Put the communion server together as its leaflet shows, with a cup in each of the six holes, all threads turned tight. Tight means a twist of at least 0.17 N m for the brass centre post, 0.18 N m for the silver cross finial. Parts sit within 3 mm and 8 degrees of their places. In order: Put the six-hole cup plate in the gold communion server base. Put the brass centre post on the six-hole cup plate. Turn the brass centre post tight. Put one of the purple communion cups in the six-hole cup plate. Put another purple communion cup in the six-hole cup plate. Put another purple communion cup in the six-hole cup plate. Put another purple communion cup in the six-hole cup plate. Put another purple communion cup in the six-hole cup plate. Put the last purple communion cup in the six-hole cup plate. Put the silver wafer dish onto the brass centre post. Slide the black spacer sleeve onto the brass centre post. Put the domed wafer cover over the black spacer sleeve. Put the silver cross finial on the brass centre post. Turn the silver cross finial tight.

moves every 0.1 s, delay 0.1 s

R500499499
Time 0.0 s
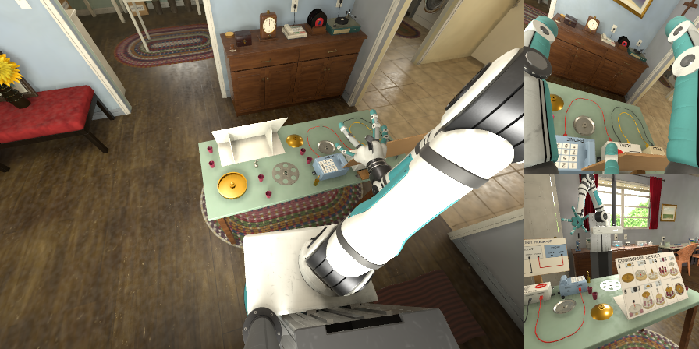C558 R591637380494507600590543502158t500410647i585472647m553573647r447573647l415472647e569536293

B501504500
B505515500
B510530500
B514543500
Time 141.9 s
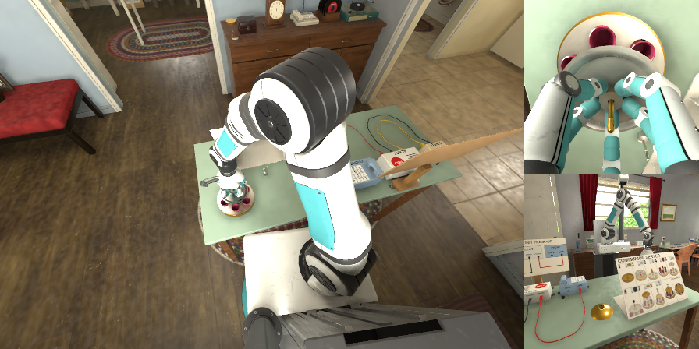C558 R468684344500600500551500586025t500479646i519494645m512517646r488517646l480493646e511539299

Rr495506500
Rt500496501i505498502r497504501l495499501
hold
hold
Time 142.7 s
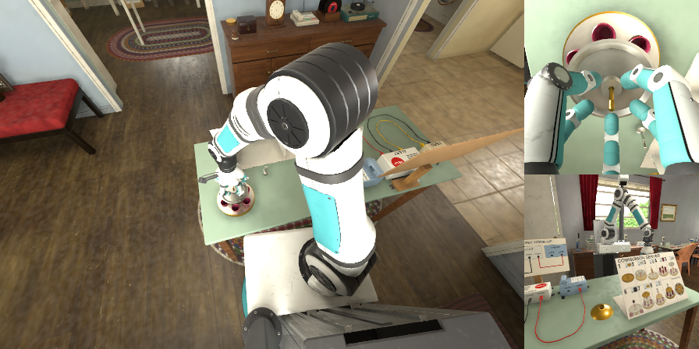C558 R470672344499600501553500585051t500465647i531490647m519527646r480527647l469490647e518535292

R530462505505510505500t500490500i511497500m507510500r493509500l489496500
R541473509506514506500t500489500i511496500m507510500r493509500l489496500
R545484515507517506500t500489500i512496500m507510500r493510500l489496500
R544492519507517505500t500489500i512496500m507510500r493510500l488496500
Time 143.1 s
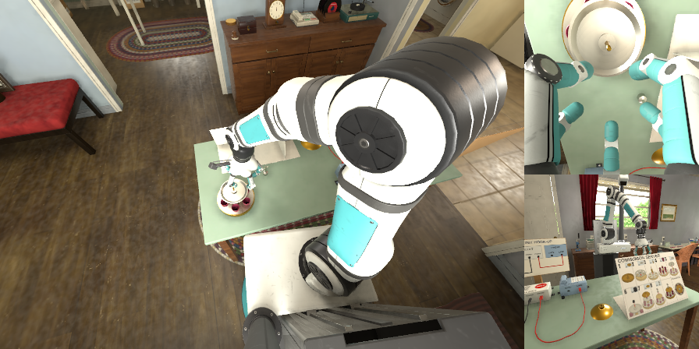C558 R485660349491599511568498573078t500453647i544485647m527538647r473537647l456486647e533529280

R542497522506517505500t500489500i512496500m507510500r493510500l488496500
R542499523506518505500t500488500i512496500m507510500r493510500l488496500
R542500525507518504500t500488500i511497500m507510500r493510500l488496500
R543500525508518503500t500488500i511497500m507510500r493510500l489496500
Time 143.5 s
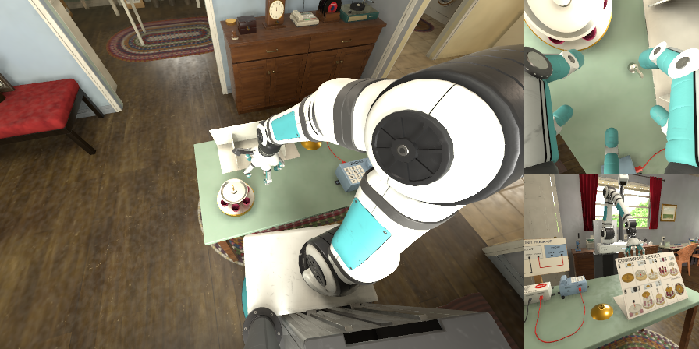C558 R500659357488597521583499555102t500440647i556481647m534548647r465548647l444482647e537528277

R544501526507518503500t500489500i511497500m507510500r493510500l489496500
R545502528507518503500t500489500i512496500m507509500r493510500l489497500
R545503530507517503500t500489500i512496500m507509500r493510500l489497500
R546503530507517503500t500488500i511496500m507509500r493509500l489497500
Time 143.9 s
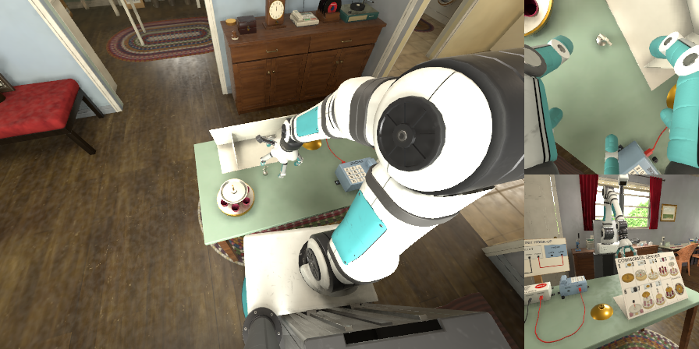C558 R521660371490593534596500529134t500424647i572477647m544561647r456561647l429477647e539528279

R547503530507517503500t500488499i511496499m507510499r493509499l489496499
R547504530507517502500t500492500i510496499m507509499r493509499l489496499
R547505531506516502500t500494500m505506500
R547505531505515502500i504499500
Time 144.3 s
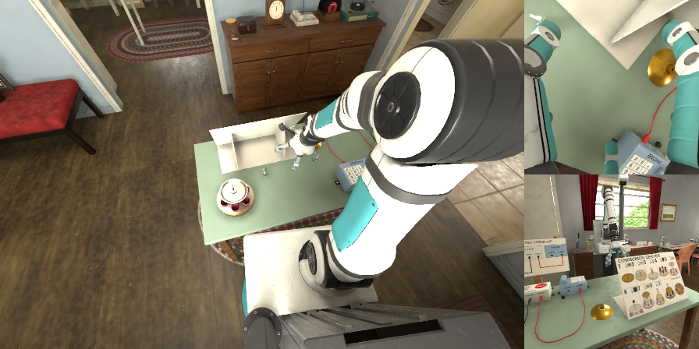C558 R540662384496589544600503504158t500412647i584472646m552572646r447572646l416472646e542530288

R548505531505514502500
R547505531505513501500
R547506530504513501500
R547507530503513502500
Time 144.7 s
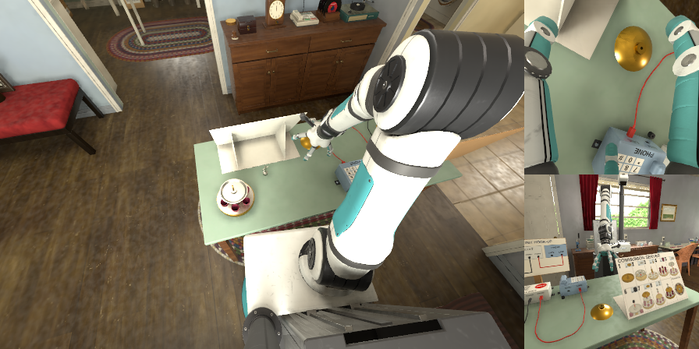C558 R560664398502587550599506485158t500410647i586472646m553573647r447573646l414472646e547534299

R547507529502512502500
R547508528502511502500
R547509527501511502500
R547510526499511503500
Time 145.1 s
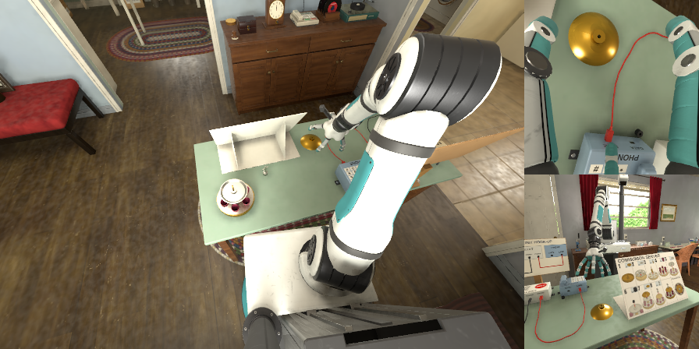C558 R581667410508586551594510468158t500410647i586472647m553573647r447573646l414472646e555540310

R547512524495511505500
R547515521491511506500
R544520514487510506500
R539524506486509507500
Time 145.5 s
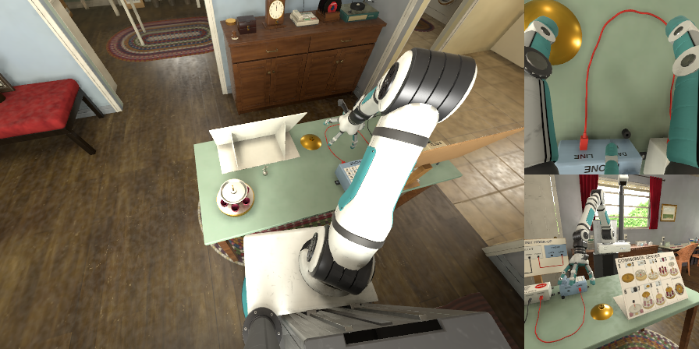C558 R600675419507592538587513452158t500410647i586472647m553573647r447573646l414472646e565552323

R532527499485509507500
R527529495485508507500
R519530495487506507500
R512529497490504506500
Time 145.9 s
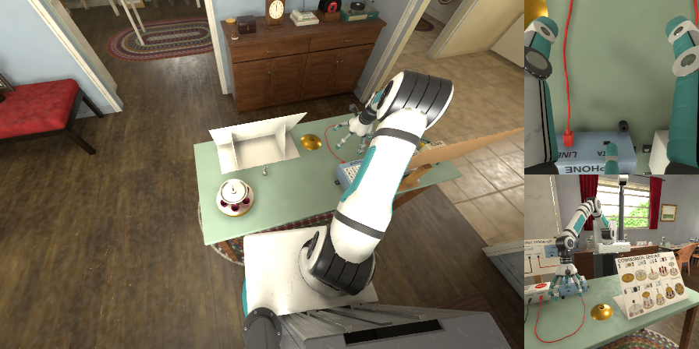C558 R612688417499599516580510440158t500410647i586472647m553573647r447573646l414472646e574567332

R506518498494502503500
hold
hold
hold
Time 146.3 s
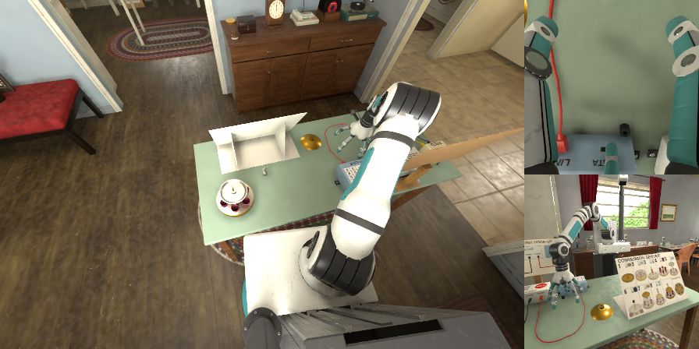C558 R613693417497599511578509438158t500410647i586472647m553573647r447573646l414472646e577573335

hold
hold
R499499500
hold
hold
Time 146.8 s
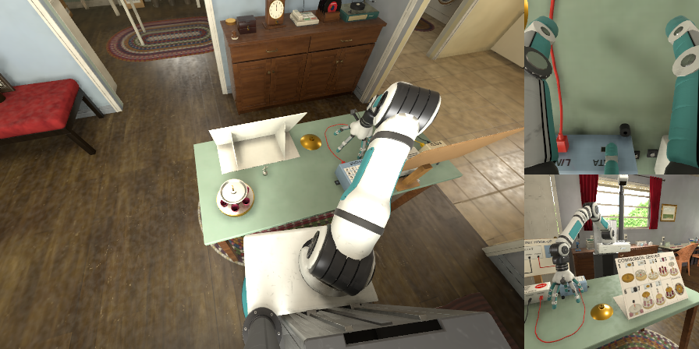C558 R613693417497599511578509438158t500410647i586472647m553573647r447573646l414472646e576573335

R499499499
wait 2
R508506495500508500500
R515514492500516500500
R516517492500517500500
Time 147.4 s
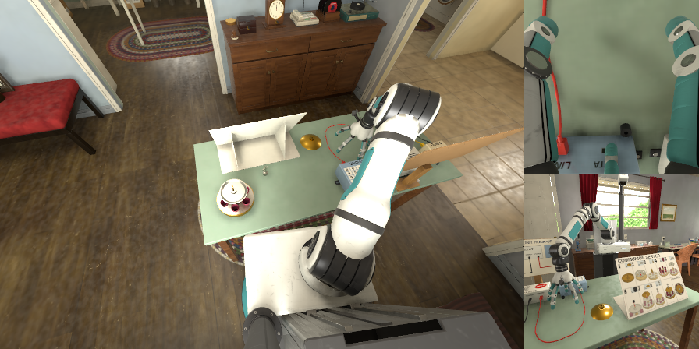C558 R616696416498599511571509430158t500410647i586472647m553573647r447573646l414472646e578574335

R512515495500514500500
R509514497500510500500
R505513498500506500500
R504507500500501499500
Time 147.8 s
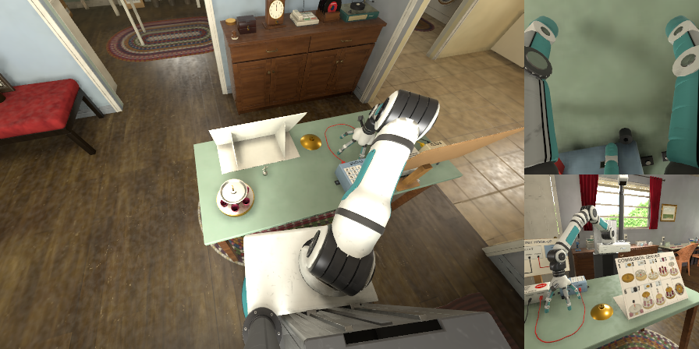C558 R621702414499599511559509419158t500410647i586472647m553573647r447573646l414472646e581579336

R505501501500497499500
R505498502501494500500
R503498502501491500500
R500499504500488500500
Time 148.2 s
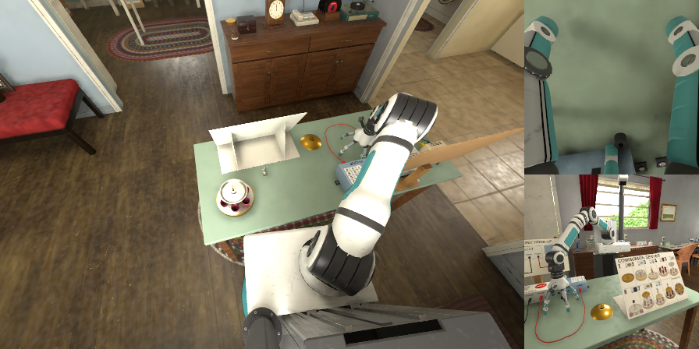C558 R623703416499599511565509425158t500410647i586472647m553573647r447573646l414472646e582581336

R498499506500487500500
R498499507500486500500
R499498507500485500500
R499499506500485500500
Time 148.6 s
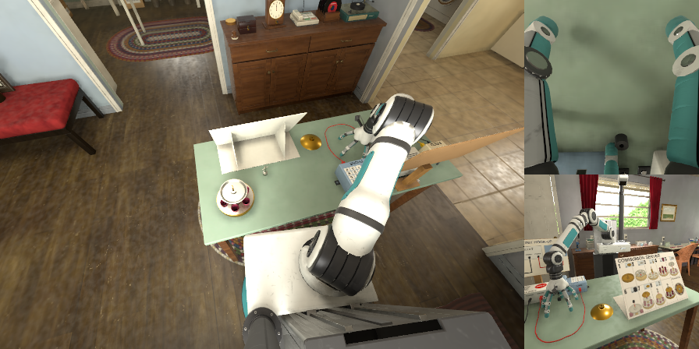C558 R622703419497599511579509440158t500410647i586472647m553573647r447573646l414472646e582584338

R498499505500486500500
R498499505500486500500
R499499504500487500500
R499499502501491500500
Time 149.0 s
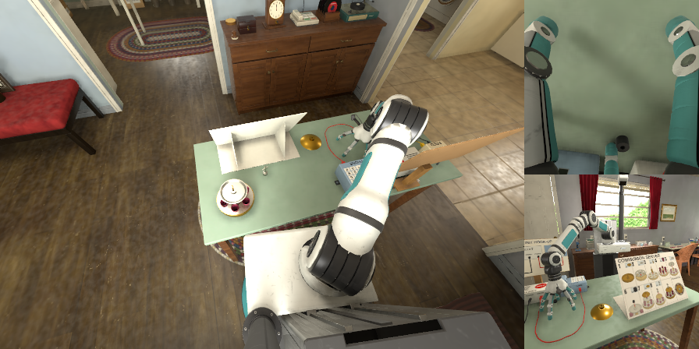C558 R622703421495599509590509458158t500410647i586472647m553573647r447573646l414472646e582587339

hold
R500498499500500500500
hold
hold
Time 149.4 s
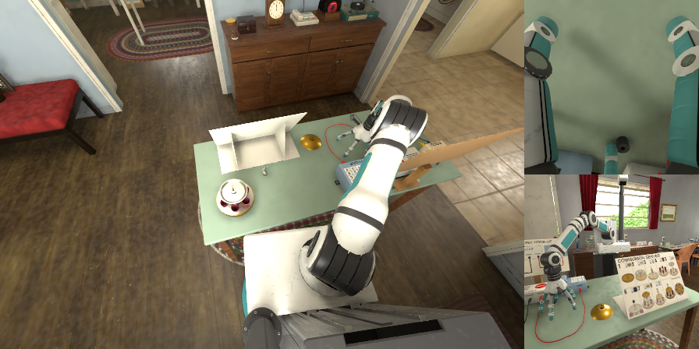C558 R622703421494599510591509460158t500410647i586472647m553573647r447573646l414472646e582588339

R499499499
hold
hold
R499499498
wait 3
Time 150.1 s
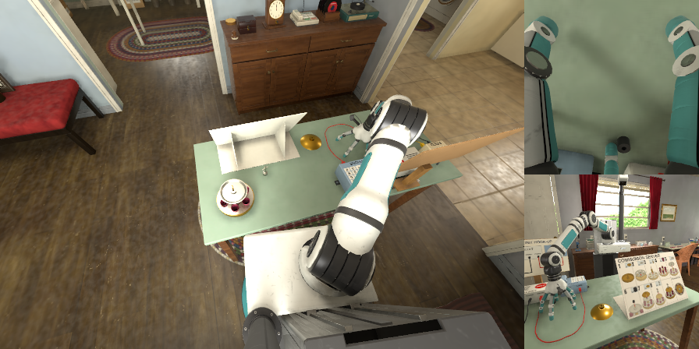C558 R622703421494599510591509460158t500410647i586472647m553573647r447573646l414472646e582587339

R498489498
R497480497t500501499i498501500m499499499r502498500l503501500
R499478497t500505499i495502500m497496499r504495500l506502500
R501484497500501500500t500508500i492503500m495494500r505493500l509503500
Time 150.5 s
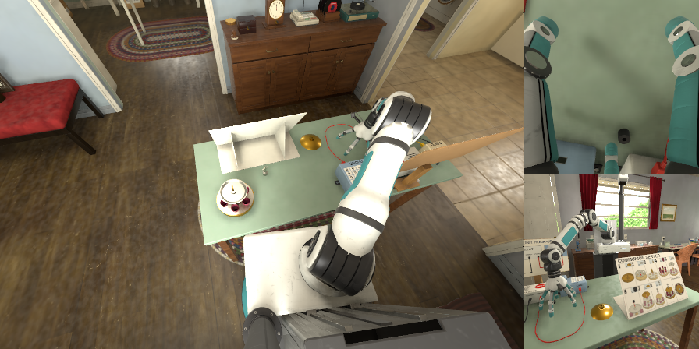C558 R621697421494599510591509460158t500412646i583473647m552571647r449570647l418473646e581583338

R502489497t500510500i491503500m494492500r506492500l510503500
R502491496499501500500t500510500i490503500m494492500r506492500l510503500
R502494496499502500500t500508500i490503500m493491500r506491500l510504500
R503495496499502499500t500506500i489503500m493491500r507491500l510504500
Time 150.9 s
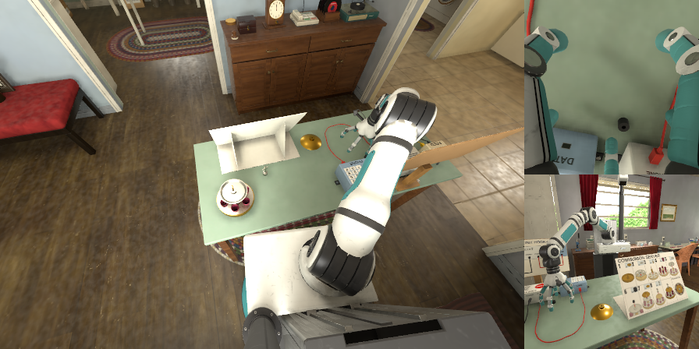C558 R622693419495599509590509458134t500425647i571477647m544561647r456560647l430477646e581581337

R503496495499502499500t500505500i489503500m493491500r507491500l511504500
R503496495t500506500i489503500m493491500r507491500l511503500
R503497495499502500500t500507500i489504500m493491500r507491500l511503500
R504497495499502500500t500508500i489504500m493490500r507490500l511504500
